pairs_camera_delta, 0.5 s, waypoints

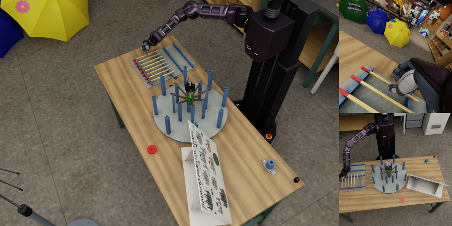R -166 -421 1869, -18 68 71, -48 -69 54, 15, tips 13 26 105, 20 53 105, 5 53 105, -8 34 56, -18 32 50. Base. Camera 1310, -6 -58 -81

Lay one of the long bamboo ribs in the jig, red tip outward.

position x=-3 y=+14 z=+33 rotation rx=+0.0 ry=+0.4 rz=+0.4 grip=-1 thumb thumb_x=+0 thumb_y=+0 thumb_z=+0 index index_x=+0 index_y=+0 index_z=+0 middle middle_x=+0 middle_y=+0 middle_z=+0 ring ring_x=+0 ring_y=+0 ring_z=+0 little little_x=+0 little_y=+0 little_z=+0 | base forward=+0 left=+0 turn_left=+0.0
